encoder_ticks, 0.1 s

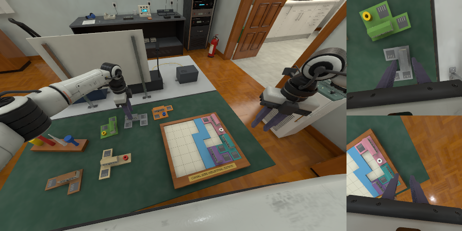R joints 111 87 -111 119 -89 90 -116, 349 -410 948, 0 0 -100, -54 -84 0, 34. L joints 79 14 -90 44 -96 81 -58, 613 159 835, 0 0 -100, 100 2 0, 46. Torso joints 378. Base. Camera 145 -13 1342, 62 -11 -77, -17 -99 0
3315,3042,783,3405,1033,3069,730,34,2945,2204,1029,2553,957,2968,1392,46,378,0,0,2048

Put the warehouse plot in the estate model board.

3315,3042,783,3405,1033,3069,730,34,2930,2192,1026,2527,953,2951,1379,46,378,0,0,2048
